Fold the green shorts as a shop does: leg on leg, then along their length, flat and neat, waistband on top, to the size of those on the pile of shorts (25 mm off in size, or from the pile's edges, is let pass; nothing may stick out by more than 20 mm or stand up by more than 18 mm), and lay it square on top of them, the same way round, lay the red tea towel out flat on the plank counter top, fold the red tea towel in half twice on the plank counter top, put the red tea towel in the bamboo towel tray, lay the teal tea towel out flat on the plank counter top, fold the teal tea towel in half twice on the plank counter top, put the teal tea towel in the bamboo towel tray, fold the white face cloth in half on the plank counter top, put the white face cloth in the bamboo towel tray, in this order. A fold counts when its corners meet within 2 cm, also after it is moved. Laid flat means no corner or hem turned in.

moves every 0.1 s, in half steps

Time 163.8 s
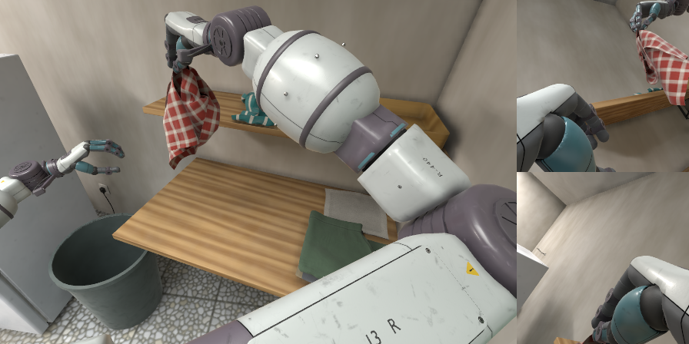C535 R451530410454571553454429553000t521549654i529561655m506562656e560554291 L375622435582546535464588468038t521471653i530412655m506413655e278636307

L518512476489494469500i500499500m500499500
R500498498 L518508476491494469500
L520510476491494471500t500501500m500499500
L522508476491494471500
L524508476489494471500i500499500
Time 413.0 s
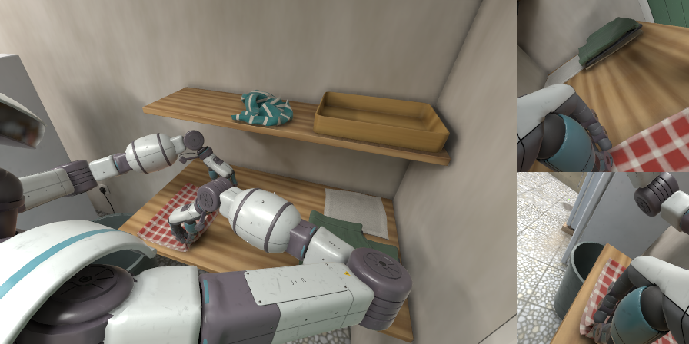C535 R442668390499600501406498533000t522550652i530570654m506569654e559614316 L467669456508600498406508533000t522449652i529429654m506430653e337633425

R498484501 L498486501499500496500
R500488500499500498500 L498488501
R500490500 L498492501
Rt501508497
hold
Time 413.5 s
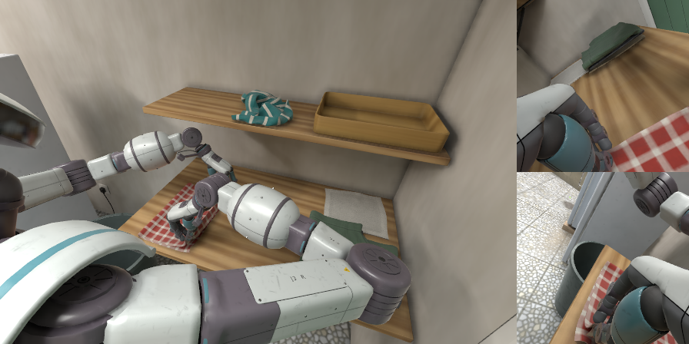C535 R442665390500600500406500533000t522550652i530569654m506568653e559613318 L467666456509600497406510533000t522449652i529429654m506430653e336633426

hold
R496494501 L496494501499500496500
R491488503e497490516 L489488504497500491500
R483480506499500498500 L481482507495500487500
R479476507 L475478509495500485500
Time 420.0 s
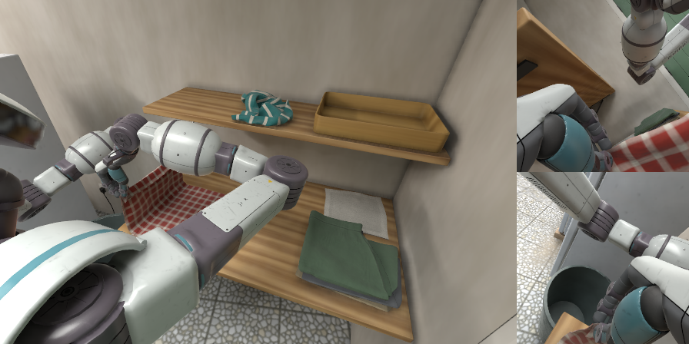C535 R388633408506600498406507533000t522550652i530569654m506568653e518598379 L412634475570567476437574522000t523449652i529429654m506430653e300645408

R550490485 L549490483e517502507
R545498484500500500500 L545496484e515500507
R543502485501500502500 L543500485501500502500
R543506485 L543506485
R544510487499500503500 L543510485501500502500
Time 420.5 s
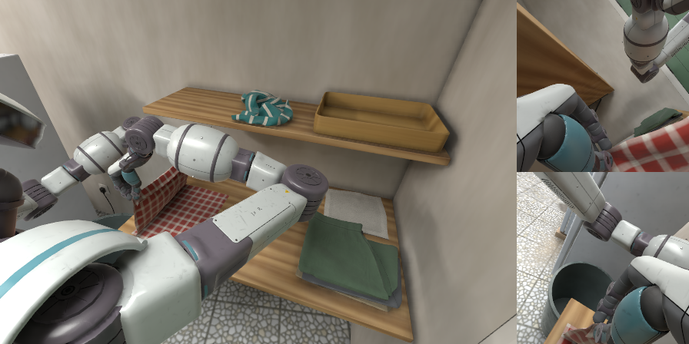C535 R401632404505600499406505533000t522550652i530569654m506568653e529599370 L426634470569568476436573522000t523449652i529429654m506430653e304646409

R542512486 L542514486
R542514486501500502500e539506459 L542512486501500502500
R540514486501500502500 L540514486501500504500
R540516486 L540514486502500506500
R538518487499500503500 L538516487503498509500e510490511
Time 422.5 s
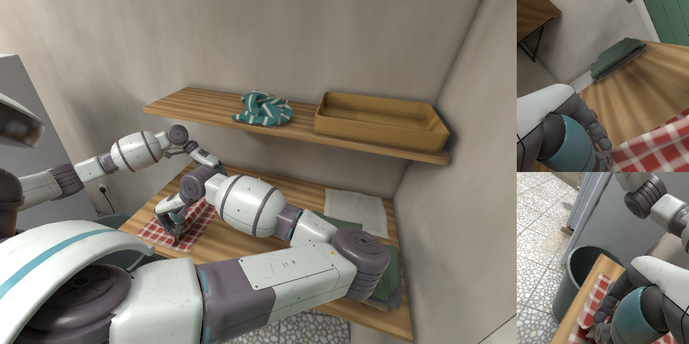C535 R432661393500600500406500533000t522550652i530569654m506568653e554614330 L457663459521597492408522532000t523449652i529429654m506430653e326635423

R511538496 L513538495509500525500
R509534497 L513532495509500520500
R506528498 L509526497508500516500
R504520499 L506518498504500511500
L502508499502500506500
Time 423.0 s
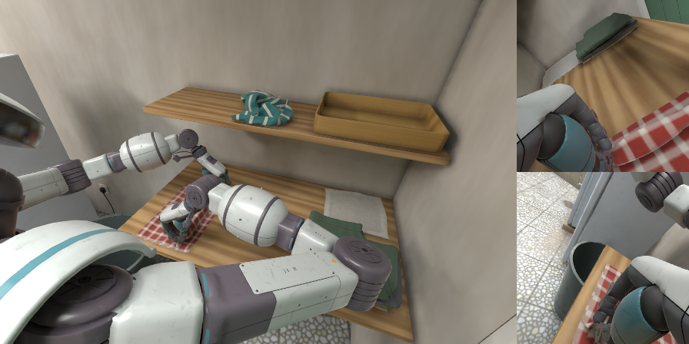C535 R435670392500600500406501533000t521550652i530569654m506568653e555617326 L459671458504600499406504533000t523449652i529429654m506430653e332632425

hold
hold
L500500500
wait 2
R496494501 L496494501499500496500
R492486503 L491486503497500492500
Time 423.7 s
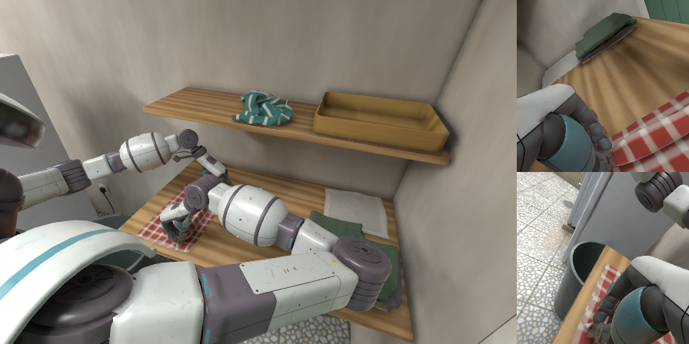C535 R434669392500600500406500533000t521550652i530569654m506568653e555617326 L459670458505600499406505533000t523449652i529429654m506430653e332632425

R487478505e498488518 L485478505496500489500
R482472504 L481472507495500485500e468502494
R479466507 L475466509493500481500
R475462509 L470464511492500477500
R474462509 L470464510491500475500
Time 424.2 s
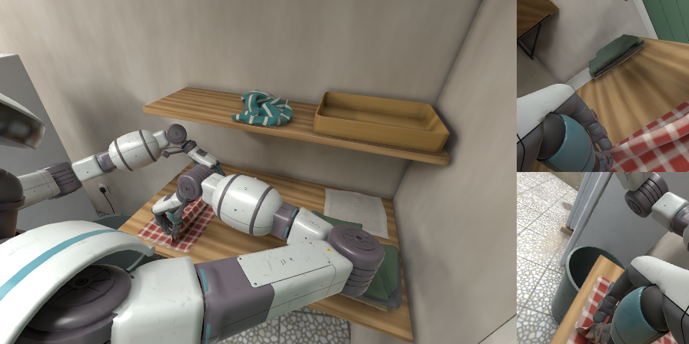C535 R429661394500600500406500533000t521550652i530569654m506568653e553615332 L454662460521598493408522532000t523449652i529429654m506430653e324634423

R474466509 L468468511492500477500
R472468510 L468468511490500478500
R472468512 L466470512491500480500
R470468512 L466472512493500479500
R468470511 L466472512493500481500
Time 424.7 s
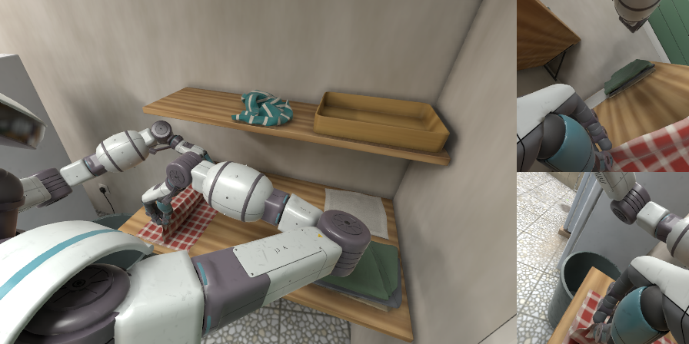C535 R422652397500600500406500533000t521550652i530569654m506568653e548612342 L446653463539591487414541530000t523449652i529429654m506430653e316638418

R465470510499500498500e476480546 L463472511493500481500
R464468512 L462470513493500481500
R462468513499500496500 L460472514493502481500e474506486
R462470513 L460474514494502483500e476506487
R462474513 L458478514494500483500
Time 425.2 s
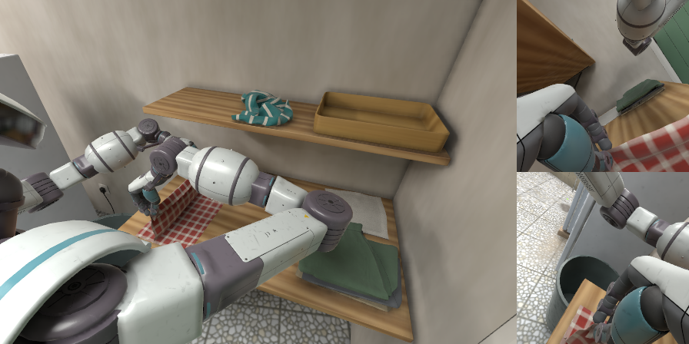C535 R412644400503600499406503533000t521550652i530569654m506568653e541608354 L437646466553583482422556527000t523449652i529429654m506430653e309641414

R460478514499500498500 L460482512492500484500
R460482514 L458482514493500481500
R458486514501500497500 L458488514494500483500
R458492514501500497500 L457496515495500485500
R456496513499500498500 L457500515497500491500
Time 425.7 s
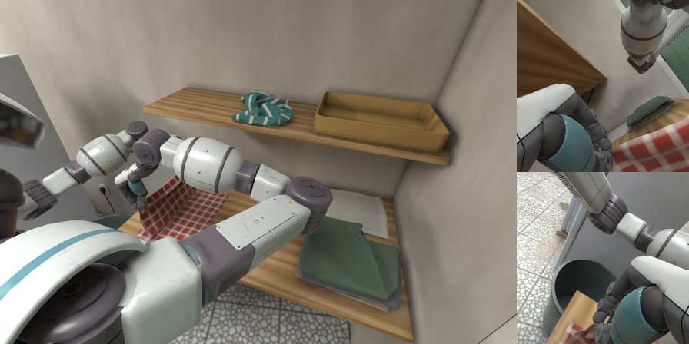C535 R403641403505600499406505533000t521550652i530569654m506568653e532606366 L427642469564573478431568524000t523449652i529429654m506430653e304646409

R455500516 L453500516498500494500e480496492
R449500518 L451500517499502496500e477490495
R447500518 L447500518
R449500518499500498500e453488542 L449502518497500499500
R455498516e457486536 L453498516
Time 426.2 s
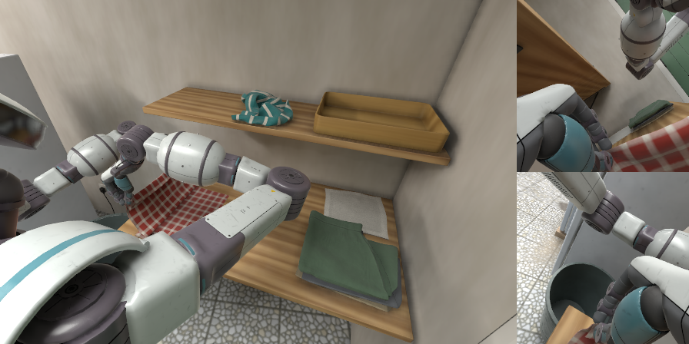C535 R389640408506600497406507533000t521550652i530569654m506568653e520605376 L413642474567570477434571523000t523449652i529429654m506430653e299645407

R460500514 L460500514499500498500
R469504509502500499500 L472502510
R479508507 L481508507501500502500
R487522505 L489522504501500508500
R491538503 L491538503503500509500
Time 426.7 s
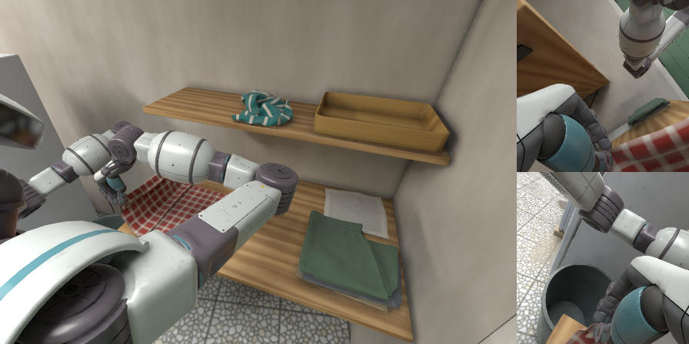C535 R383642410507600498406507533000t521550652i530569654m506568653e513605381 L407644476566571477433570523000t523449652i529429654m506430653e296644407

R494550502 L494550502504500511500
R496552501 L498552501504500511500e497498499
R502548499 L502546499505500513500
R508540497501500502500 L509538497505500515500
R519534493 L521532493507500519500
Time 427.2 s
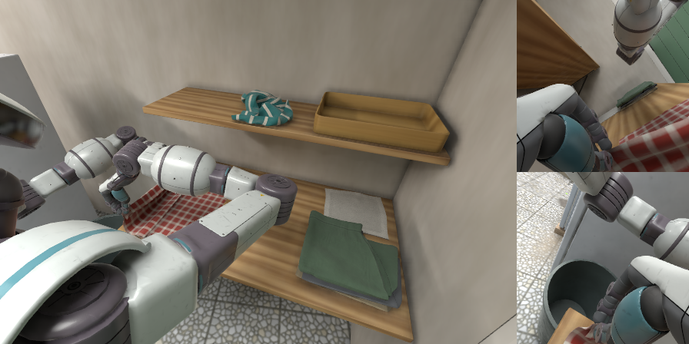C535 R382656410506600498406506533000t521550652i530569654m506568653e513613379 L407657476557580480424560526000t523449652i529429654m506430653e296644406

R528532490501500502500 L532528489507500519500
R534526488 L538522487506500517500
R535522486 L538518487505500515500
R530514489 L530512489504500511500
R523508492 L523508492503500509500
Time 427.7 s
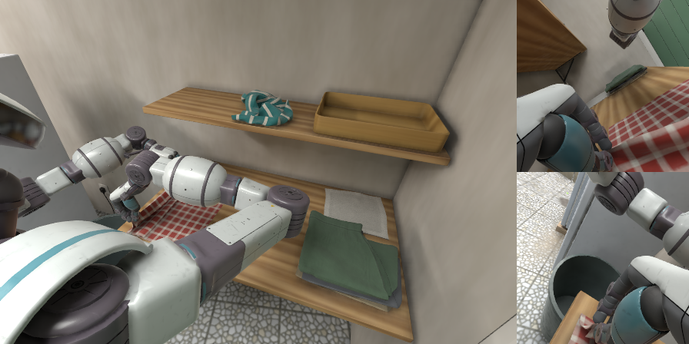C535 R391661407505600499406505533000t521550652i530569654m506568653e521617372 L415663473545588484417548529000t523449652i529429654m506430653e299643409

R511504496e514496491 L512504498
Re506494498
hold
hold
hold
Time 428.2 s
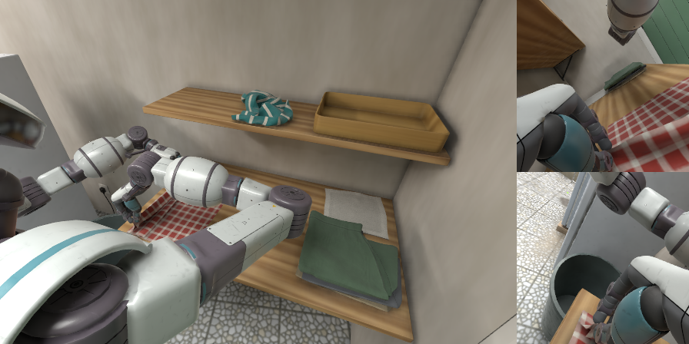C535 R391662407505600498406506533000t521550652i530569654m506568653e522616371 L416663473544588485416547529000t523449652i529429654m506430653e300642409

hold
hold
R500492500 L500492500499500498500
R500484500 L498484501498500494500e494496500
R498474501 L498476501497500491500
R498468501 L496470499496500489500
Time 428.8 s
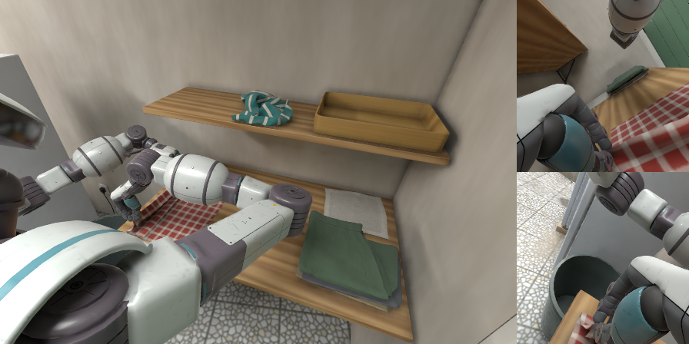C535 R392659407505600499406506533000t521550652i530569654m506568653e522615371 L416660473547587484418550528000t523449652i529429654m506430653e299642409

R496462501 L494464500495500487500
R496460501 L492460503495500485500
R494458502 L491460503495500485500
R494456502497500499500e493468515 L491460503495500485500
R492458503e491466516 L491460503495500485500
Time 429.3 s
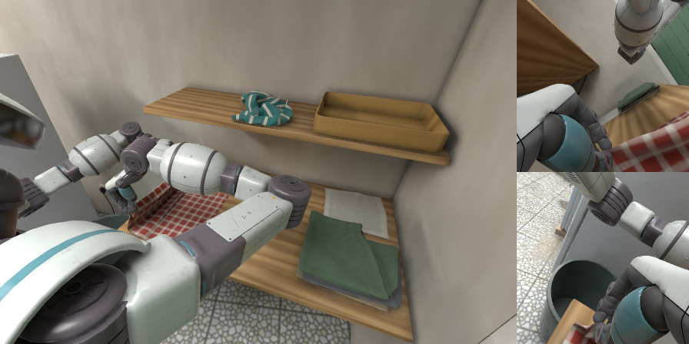C535 R391649407505600498406506533000t521550652i530569654m506568653e521609374 L415651474557580480424560526000t523449652i529429654m506430653e299643408

R491458503499500498500 L489460504495500485500
R491462503 L489464504495500485500
R491460505 L487462505495500485500
R487456506 L487460505496500489500e494494502
R483454506 L483456506497500492500
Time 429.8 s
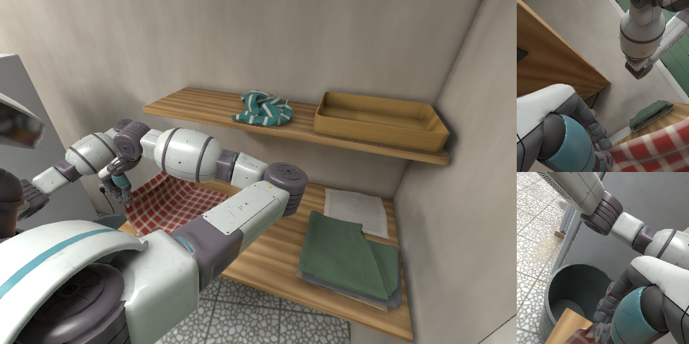C535 R388637408506600498406507533000t521550652i530569654m506568653e518602378 L412639475567570477434571523000t523449652i529429654m506430653e298644407

R479458505 L479458507498500494500
R477468508 L475466509498500494500
R474484509 L474484509
R472500510 L474502509
R470518511 L472518510501502502500
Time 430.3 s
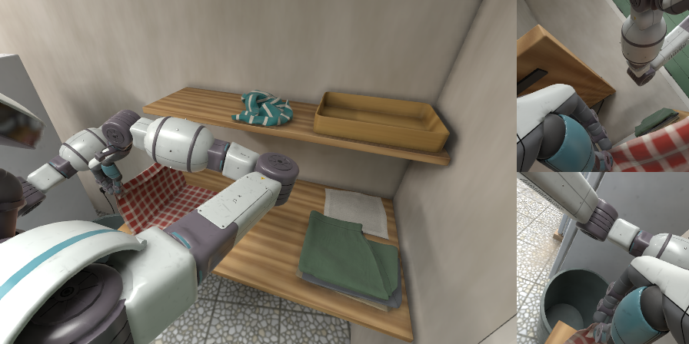C535 R382631410507600498406507533000t521550652i530569654m506568653e512598383 L406633477570568476436574522000t523449652i529429654m506430653e296642408

R470528510 L470526510501500504500
R470534511e475512513 L470532511502500506500
R468536511 L470536511502500506500e486494496
R470536510 L470536510502500506500
R471534508499500498500 L470532511500500506500
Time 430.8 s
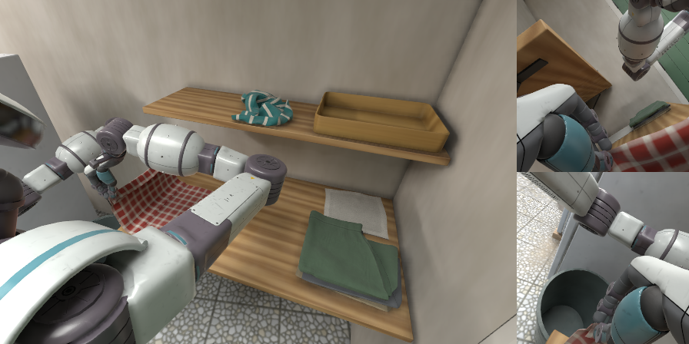C535 R374638413507600497406507533000t521550652i530569654m506568653e505602387 L399640479567570477434571523000t523449652i529429654m506430653e293641406

R472532510 L474530509502500506500
R472532510501500497500 L474530509502500506500
R475530509501500497500 L477530508
R479524507499500498500 L479526507501500504500
R484520503499500498500 L485522505501500504500
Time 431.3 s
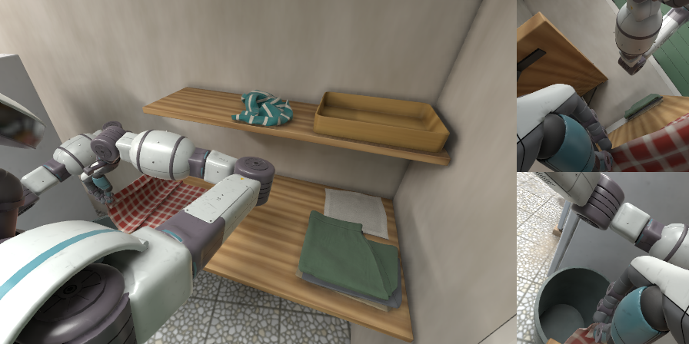C535 R367647415509600497406510532000t521550652i530569654m506568653e498605390 L391649482564573478431568524000t523449652i529429654m506430653e292641405

R489516504 L489514504501500504500
R494508502
L498502501
hold
hold
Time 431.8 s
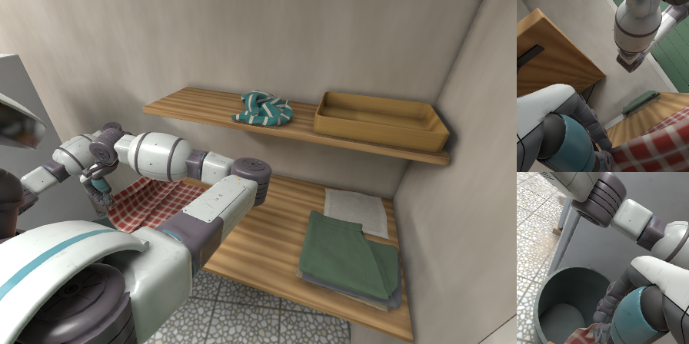C535 R366649416510599497406510533000t521550652i530569654m506568653e496606390 L390651482563574478430567524000t523449652i529429654m506430653e292641405

hold
hold
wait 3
R504494499 L504494499
R508486497 L508486497499500498500
R513478495 L513478495499500496500
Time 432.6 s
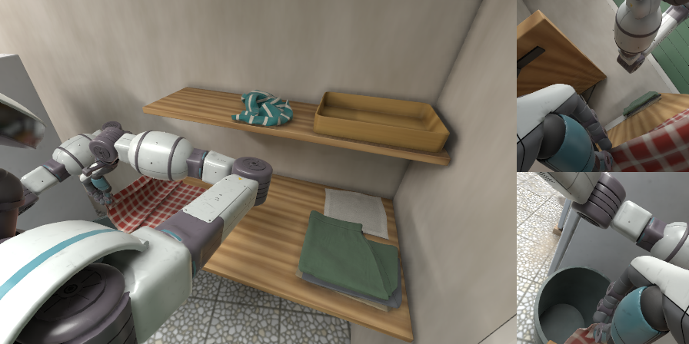C535 R366648416510599497406510533000t521550652i530569654m506568653e497606390 L390650482564574478430567524000t523449652i529429654m506430653e292641405

R517474494501500502500 L519474493499500496500e501494504
R523468494 L523470492499500496500
R527466493501500502500 L525466491498500494500
R528466490499500504500e530484488 L526466491497500492500
R528468490e531482487 L528468490498500494500
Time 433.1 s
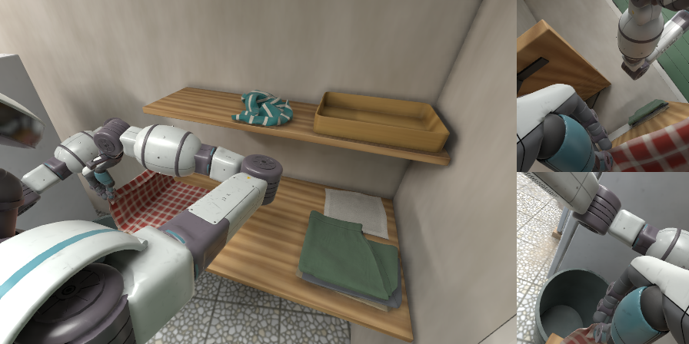C535 R373639413507600497406507533000t521550652i530569654m506568653e503602388 L397641480567571477433571523000t523449652i529429654m506430653e293641406

R530468489501500502500 L530470489499500496500
R532470489 L532470489499500496500
R534472488 L534470488499500496500
R536472488 L536472488499500496500
R537472489 L538474487499500496500e511500507
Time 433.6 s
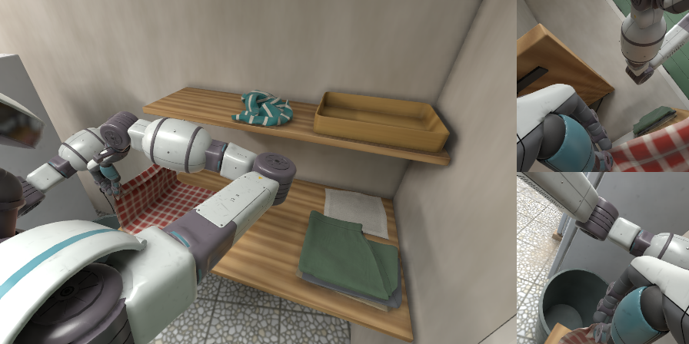C535 R380632411506600498406507533000t521550652i530569654m506568653e511599384 L405634477569569476435573522000t523449652i529429654m506430653e296641408

R538478487 L538480487499500496500e511500507
R540486486 L538488487
R540494486 L540494486
R540498486 L542500486
R542502487498500501500 L542502486
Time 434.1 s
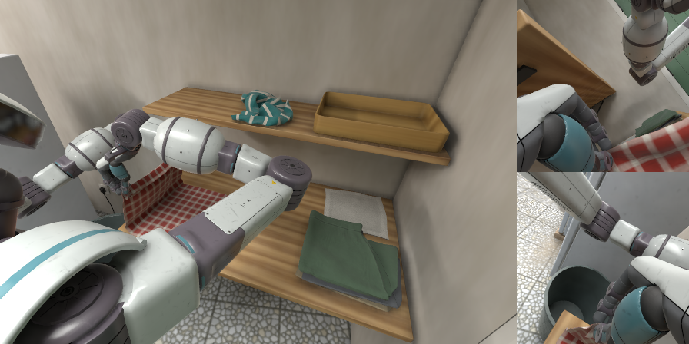C535 R392629407506600498406507533000t521550652i530569654m506568653e520597378 L416631473570568476436574522000t523449652i529429654m506430653e300642409

R543506485e543504466 L543504485
R545506484501500502500e544502463 L543506485
R543506485 L543508485e515504506
R542508486 L542508486501500502500e515502506
R542510486 L540506488503500503500e515498507
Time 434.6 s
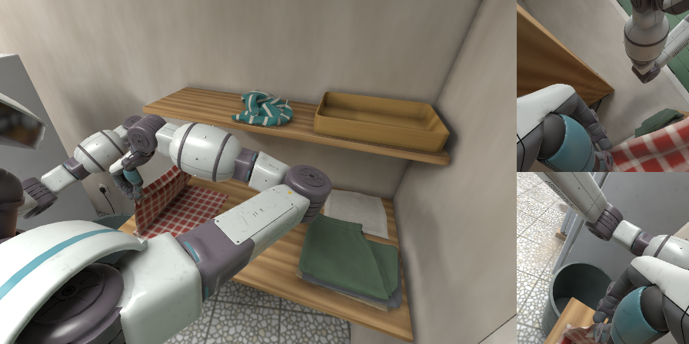C535 R403631403505600499406505533000t521550652i530569654m506568653e531599368 L427632469569568476435573522000t523449652i529429654m506430653e304644410

R542514486499500503500 L542512486503500508500e518500509
R540516488499500504500 L540514486503500509500e516498509
R540518486501500504500 L540518486503500509500e516498509
R538522487 L540520486503500509500e515498507
R538524487501500502500 L540522486503500509500e517498507
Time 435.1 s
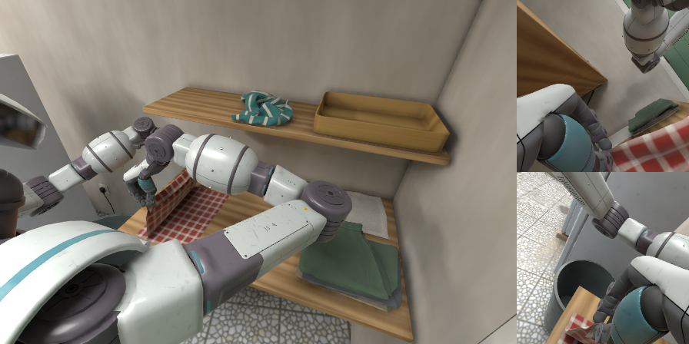C535 R413635399503600499406503533000t521550652i530569654m506568653e540603357 L438637466563574478430567524000t523449652i529429654m506430653e309644413

R538526487501500504500 L538524487503500509500e517498507
R536528488 L536528488503498509500
R534528488501500502500 L535526490506498511500
R532528489 L534526488505500515500
R530530490 L532526489506500517500
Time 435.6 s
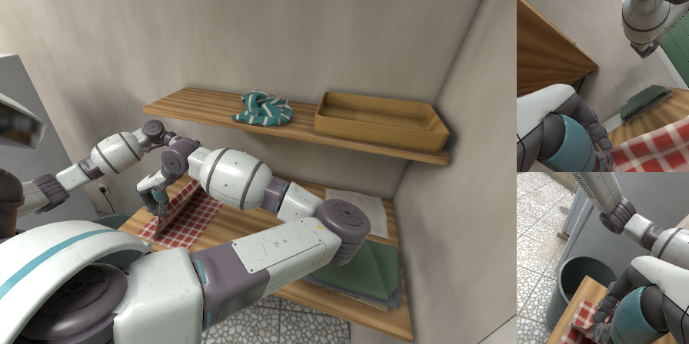C535 R422643396500600500405500533000t521550652i530569654m506568653e548607345 L446644463554582481423558527000t523449652i529429654m506430653e313643415

R530532489 L532528489507500519500
R530536489 L530532489507500521500
R528536490 L532532489507500521500
R525536491 L530536489507500521500e519478519
R523538492 L528536490507500521500
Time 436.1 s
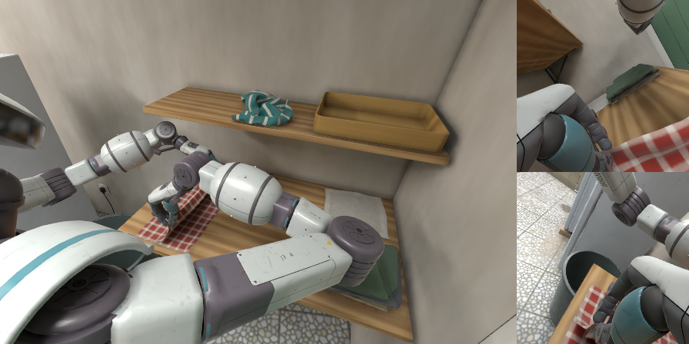C535 R429652394500600500406500533000t521550652i530569654m506568653e552611335 L454654460538591486414541530000t523449652i529429654m506430653e319639419

R521540493 L523536494508500523500
R519540493 L523536492509500525500
R519540493501500502500 L521538493510498524500
R517540494 L521538493510500524500
R513538495e505508479 L519536493508500523500
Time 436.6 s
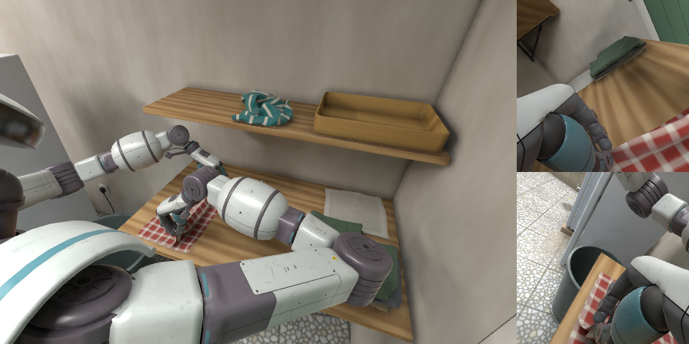C535 R434662392500600500406500533000t521550652i530569654m506568653e555615327 L459664459518598494407519532000t523449652i529429654m506430653e326634423

R509534497 L516532497507500521500
R508528497 L509528497506500517500
R504520499 L506518498504500511500
R502510499 L504508499502500506500
hold
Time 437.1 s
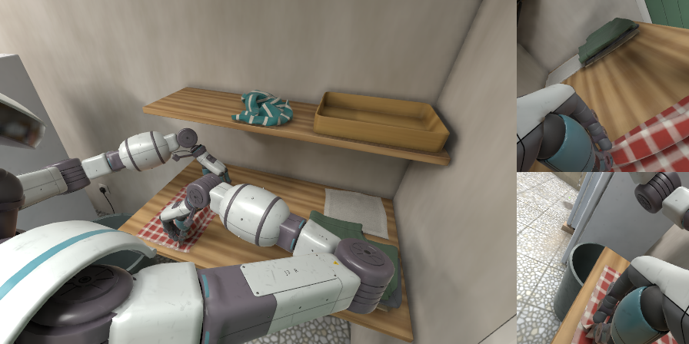C535 R435668392500600500406500533000t521550652i530569654m506568653e555617325 L460669458507600497406507533000t523449652i529430654m506430653e331631426

hold
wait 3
R494494502 L492494503499500498500
R487486505 L485488505497500492500
R477478508 L474480509495500487500
R470472511 L465474510494500483500
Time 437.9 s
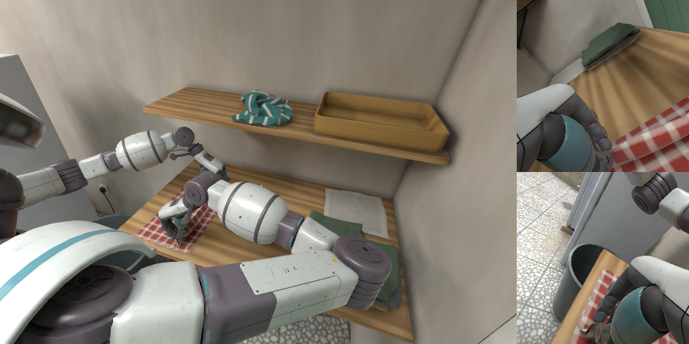C535 R433665393500600500406500533000t521550652i530569654m506568653e554617327 L458667459512599496406512533000t523449652i529430654m506430653e328632425

R464466512 L460466514493500479500e450508485
R460462514 L457464515491500475500e450510484
R458462514 L455464516491500475500
R458462514 L455464516491500475500
R458462514499500498500 L457466515492500477500
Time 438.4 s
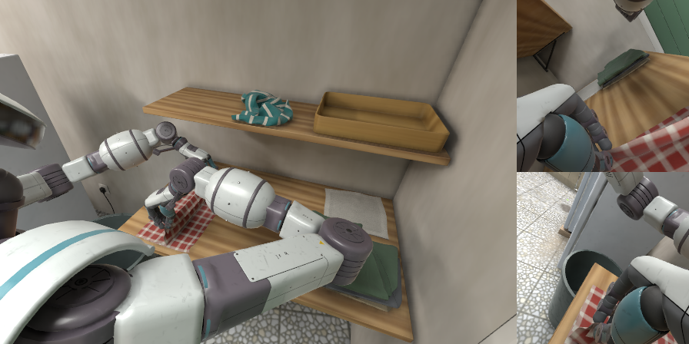C535 R423656396500600500406500533000t521550652i530569654m506568653e549615340 L448657462532594489411533531000t523449652i529429654m506430653e316635420

R460462514e472480554 L455464516492500477500
R460460514499500498500 L457462515493500479500
R458460514499500498500 L457462515493500481500
R458460514 L458464513492502482500
R458460514499500498500 L457464515491502480500
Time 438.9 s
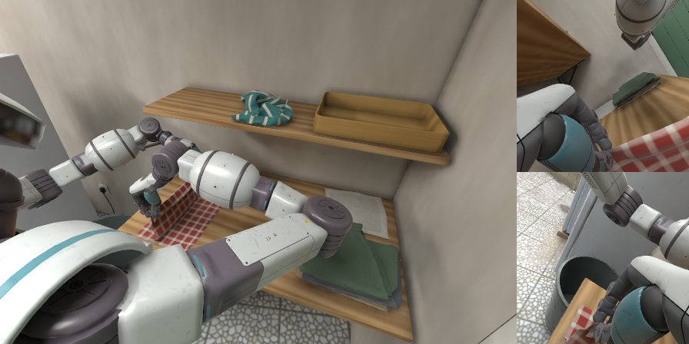C535 R412646400502600499405502533000t521550652i530569654m506568653e541611354 L437647466549586484419551528000t523449652i529429654m506430653e308639415

R460460514499500498500 L455464516493500479500e476508485
R458462514499500496500 L455464516493500479500e476506485
R457464515 L457466515493500481500
R457466515 L457470515493500481500
R457468515501500497500 L455472516494500483500
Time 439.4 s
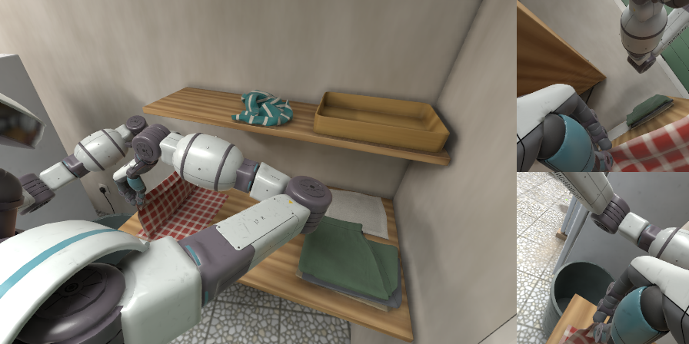C535 R401636403504600498406504533000t521550652i530569654m506568653e531605367 L426637470563575479430567525000t523449652i529429654m506430653e302641411

R455470516e457470547 L453472516495500485500
R451470517499500498500 L451472517494500489500
R449472518499500498500 L448474516495502493500
R451480517499500498500 L451480517e480486498
R453494516 L455494516499500498500e480486496
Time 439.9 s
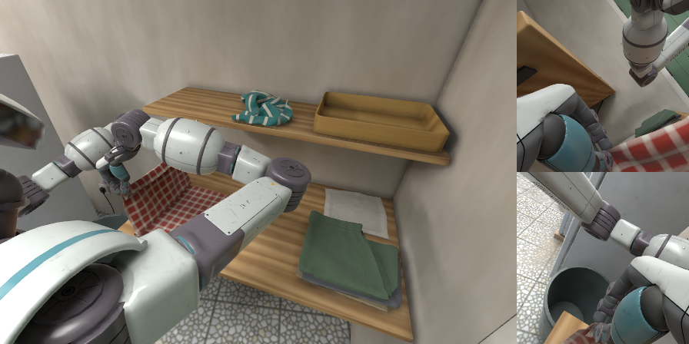C535 R389629408506600498406507533000t521550652i530569654m506568653e519599379 L413630474570568476436574522000t523449652i529429654m506430653e298641409

R457510515 L457510515500500500500e481492494
R458522514 L458522514501500502500
R463536511 L464534512501500504500
R468538511 L470538511501500504500
R477536508 L477538508
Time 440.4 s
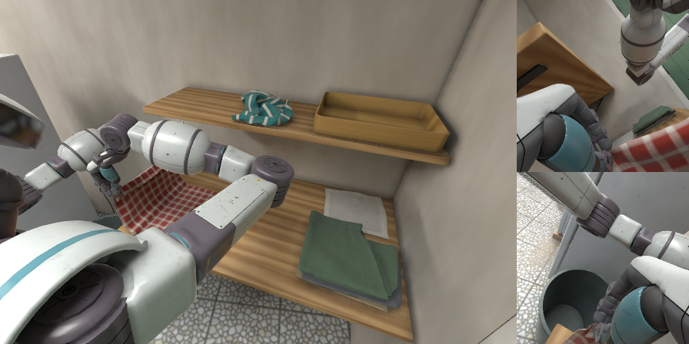C535 R379635411506600498406507533000t521550652i530569654m506568653e509602384 L403636478569569476435573522000t523449652i529429654m506430653e294641407

R485528505 L485528505501500502500
R492516503 L492516503
L498504501501500502500
L500500500
hold
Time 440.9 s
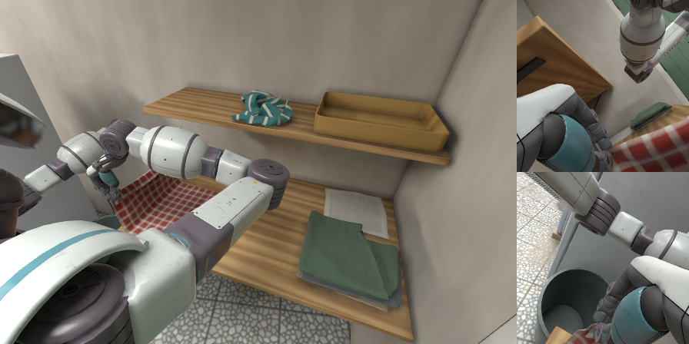C535 R377639412506600498406507533000t521550652i530569654m506568653e508604385 L401640478568569477434572523000t523449652i529429654m506430653e294641407

hold
hold
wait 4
R504496499 L506496498
R509490497 L509490497
R517484494 L517484494
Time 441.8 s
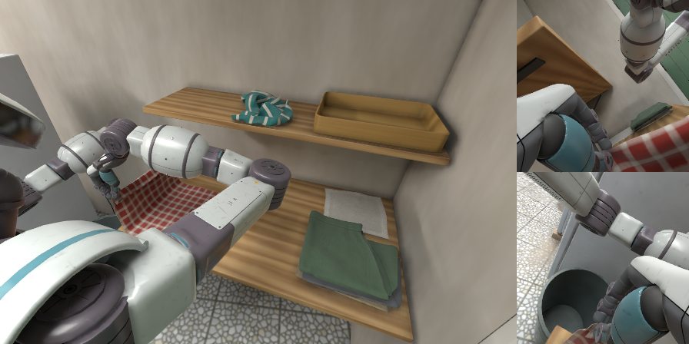C535 R378637412506600498406507533000t521550652i530569654m506568653e508604384 L402639478568569477434572523000t523449652i529429654m506430653e294641407

R525482491 L523482492e505492507
R530480490 L530482490e506494506
R534482488 L534482488499500498500e510500505
R536486488 L538488487e512506504
R536492488 L536492488499500498500
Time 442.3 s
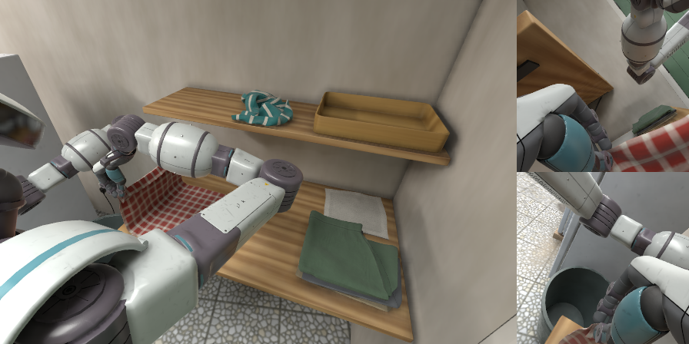C535 R386633409506600498406506533000t521550652i530569654m506568653e515602380 L411635475568569476435572523000t523449652i529429654m506430653e296641408

R535502490 L536502488500500500500
R533514491e532502476 L534514488501500502500
R532526489 L532526489501500504500
R532530489501500502500 L530530489502500506500
R530532489 L530530489503500508500
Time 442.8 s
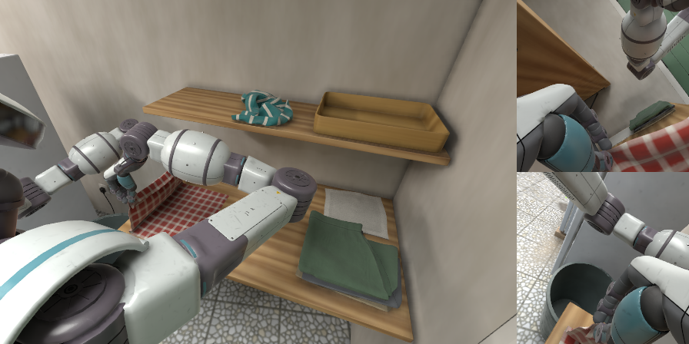C535 R395638406505600499406505533000t521550652i530569654m506568653e524604374 L419640472566571477432570523000t523449652i529429654m506430653e300643409

R530532490 L530528490503500509500
R528530490499500503500 L530528489505500513500
R530530490 L531526491506500517500e505484513
R530530488501500502500 L531526491507500521500
R528530488501500504500 L530526489507498521500
